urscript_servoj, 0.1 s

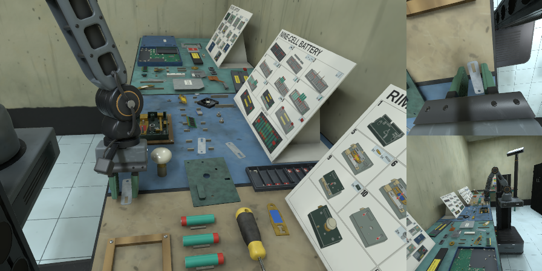R joints 96 23 139 -41 23 124, -16 -289 824, -25 2 -97, 1 100 2, 29. Torso joints 479. Base. Camera -472 -364 1225, 84 -16 -51, -16 -99 4
servoj([1.6691, 0.4090, 2.4239, -0.7178, 0.3952, 2.1579])
rq_move(176)
set_torso([0.479])
set_base([0.000, 0.000, 0.0000])

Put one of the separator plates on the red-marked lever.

servoj([1.6711, 0.4294, 2.4299, -0.7874, 0.3665, 2.2288])
set_base([0.000, 0.000, -0.0003])
